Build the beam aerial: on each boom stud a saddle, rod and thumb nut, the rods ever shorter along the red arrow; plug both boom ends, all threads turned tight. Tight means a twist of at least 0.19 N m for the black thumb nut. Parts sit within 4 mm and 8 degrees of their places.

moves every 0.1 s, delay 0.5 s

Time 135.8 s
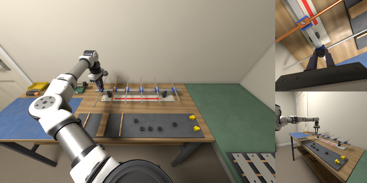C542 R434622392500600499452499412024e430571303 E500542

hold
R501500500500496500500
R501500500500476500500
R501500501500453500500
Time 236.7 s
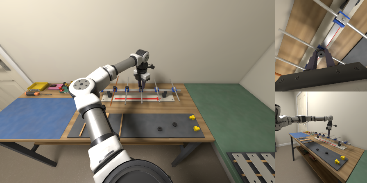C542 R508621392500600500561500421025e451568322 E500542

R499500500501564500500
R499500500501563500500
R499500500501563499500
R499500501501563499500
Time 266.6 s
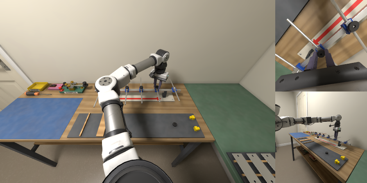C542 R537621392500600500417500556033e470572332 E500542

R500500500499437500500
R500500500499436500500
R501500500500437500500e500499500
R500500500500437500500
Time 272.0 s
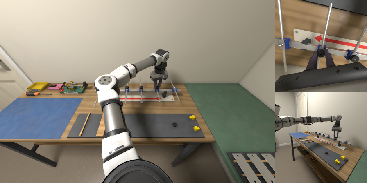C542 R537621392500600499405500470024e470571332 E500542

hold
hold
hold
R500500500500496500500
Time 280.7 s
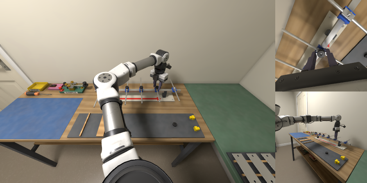C542 R537622392500600500585500447033e470566331 E500542

R500500500500436500500e500496499
R500500500499437500500
R500500500499437500500
R500500500499441500483
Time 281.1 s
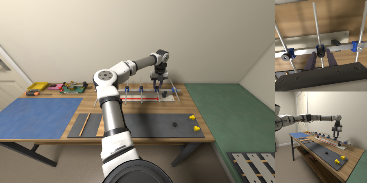C542 R537622392500600500595500532033e470563331 E500542

R500500500500461500500
R500500500500484500500
hold
R500500500
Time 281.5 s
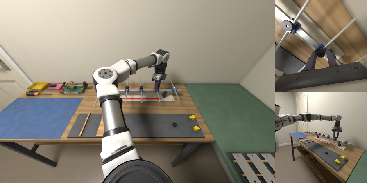C542 R537622392500600500545500589033e470562330 E500542

hold
hold
hold
R500500500500524500500
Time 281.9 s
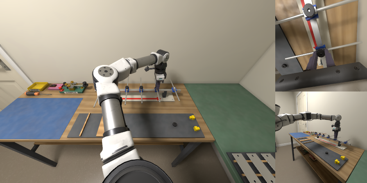C542 R537622392500600500501500600024e471559330 E500542

R500499500500549500500
R500499500500562500500
R500499500501563500500
R500499501501563499500
R500499501501564499500
R500499501501564499500
R500499501501563499500
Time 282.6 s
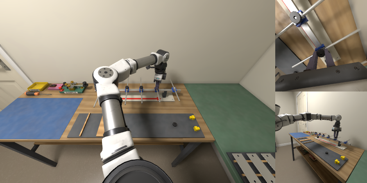C542 R537622392500600500552500585024e471561330 E500542

R500499501501563499500
R500499501501563499500
R501499501501564498500
R501499501501564498500
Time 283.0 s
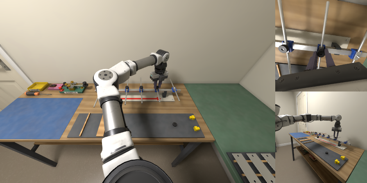C542 R537622392500600499597501524024e470564331 E500542

R501499501501563498500
R501499501501563498500
R501499501501563499500
R501499500501564499500
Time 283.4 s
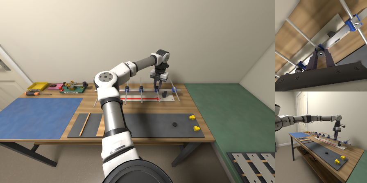C542 R536622392499600499581501441024e470566331 E500542

R501499500501564499500
R501499500501564499500
R501500500501563499500
R501500500501563499500
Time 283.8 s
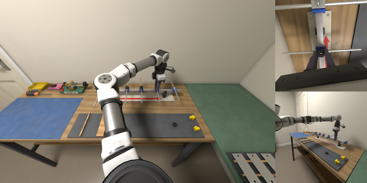C542 R536622392500600500495500400024e470569331 E500542

R500500500501563499500
R500500500501564499500
R500500500501564499500
R500500500501559499510
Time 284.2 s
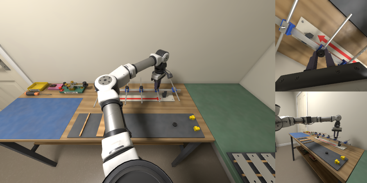C542 R537622392500600499419499441024e470571332 E500542

R500500500501539499509
hold
hold
R500500500500496499500
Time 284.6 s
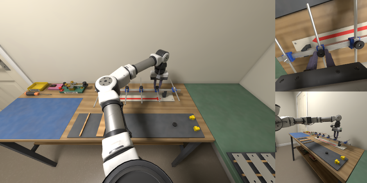C542 R537622392499600499401500514024e470572332 E500542

R500500500500475500500
R500500500499453500500
R500499500499440500500
R500500500499437500500
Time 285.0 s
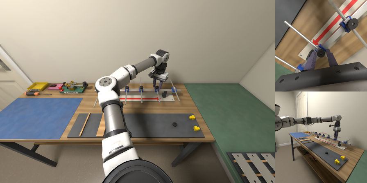C542 R537622392500600500417500556033e470573332 E500542

R500500500499436500500
R500500500499437500500e500499500
R500500500500437500500
R500500500500437501500
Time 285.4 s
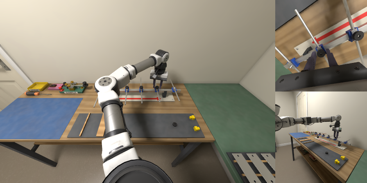C542 R537622392500600500401500517033e469572332 E500542

R500500500499436500500
R500500500499437500500
R500500500499437500500
R500500500499437500500
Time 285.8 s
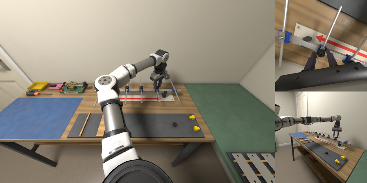C542 R537622392500600500432500427033e469571332 E500542

R500500500500436500500
R500500500500436500500
R500499499499437500500e499498499
R500500499499437500500
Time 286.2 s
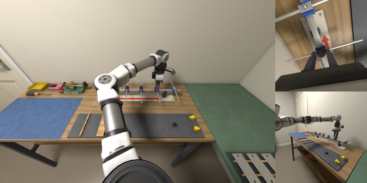C542 R537622392500600500513500401033e470569331 E500542

R500501500499437500500
R500500500499437500500
R500500500499437500500
R500499500500437501500
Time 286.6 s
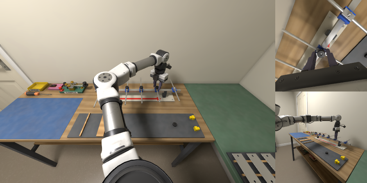C542 R537622392500600500579500439033e470567331 E500542

R500500500499436501500
R501500500499440500483
R500500501500461500500
R500500500500484500500
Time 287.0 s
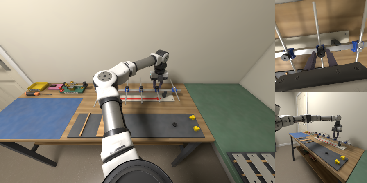C542 R537622392501600500598500521033e470565331 E500542

hold
hold
hold
hold
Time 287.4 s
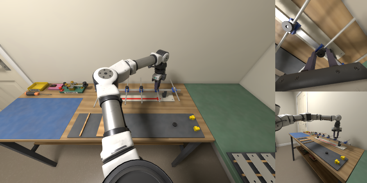C542 R537622392500600500549500587033e470562330 E500542

hold
R500500500500524500500
R500499500501547500500
R500499500501560500500
R500499500501560499500
R500499500501561499500
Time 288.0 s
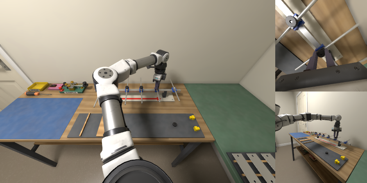C542 R537622392500600500544500590025e470561330 E500542

R500499500501561499500
R500499500501561499500
R500499500501560499500
R500499500501560499500
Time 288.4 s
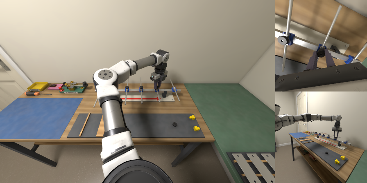C542 R537622392500600499592501538025e470564331 E500542

R500499500501561499500
R500499500500561499500
R500499500500561499500
R500499500500561499500
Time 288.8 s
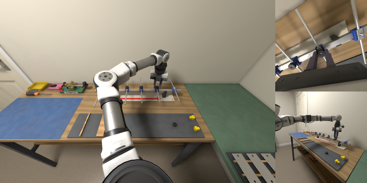C542 R536622392499600500594501466025e470566331 E500542

R500499500500561499500
R500499500500560499500
R500500500501560499500
R500500500501561499500
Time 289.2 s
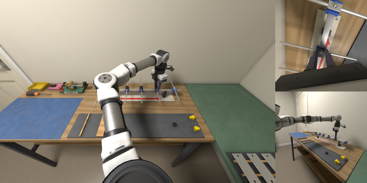C542 R536622392499600500537500407025e470568331 E500542

R500500500501560500500
R500500500501555500500
R500500500501549500500
R500500500500541500500
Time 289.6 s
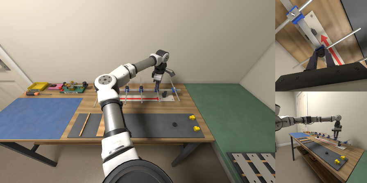C542 R537622392500600500446500416025e469570332 E500542

R500500499500534500500
R500500499500521500500
hold
hold
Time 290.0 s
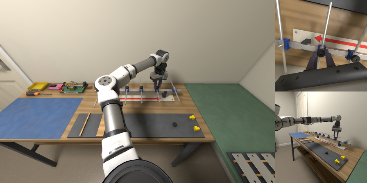C542 R537622392500600500403500476024e469572332 E500542

hold
hold
hold
hold
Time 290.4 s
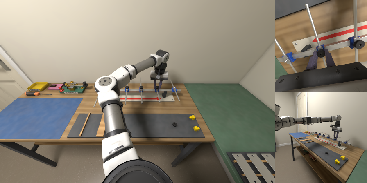C542 R537622392500600500400500505025e469572332 E500542

R500500500500516500500
R500500500500530500500
R500500500501538500500
R500500500501536499510
R500500500500524499508
R500500500500511500500
hold
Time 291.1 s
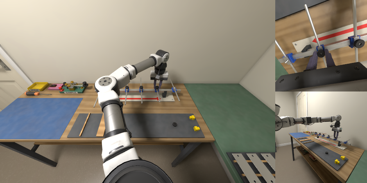C542 R537622392500600500402500518025e470572332 E500542

hold
hold
hold
hold
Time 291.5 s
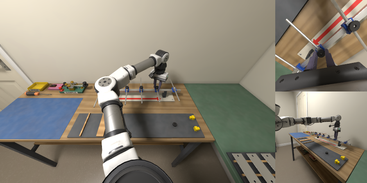C542 R537622392500600500415500553025e469573332 E500542

R500488500
R501477496500498500505
R508476478500484500500
R514485456499468500500
R518494443499457500500
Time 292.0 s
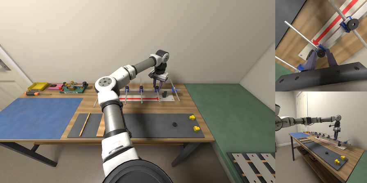C542 R537622392500600500417500556033e469573332 E500542

R520498439499452500500
R520501439499448500500e491484492
R520501441499445500500
R519502442499443500500
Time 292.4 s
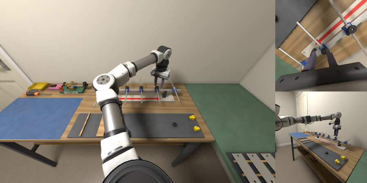C542 R539614384500600500407500537038e467568330 E500542

R519502442499443500500
R519508443498444500500
R518517445499445500500
R515532457499448500500
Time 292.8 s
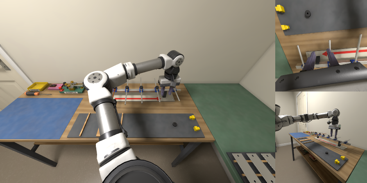C542 R546614363500600501402500478038e463564328 E500542

R509544473499452499500
R504543488499462499500
R501533495499474500500
R501518499500487500500
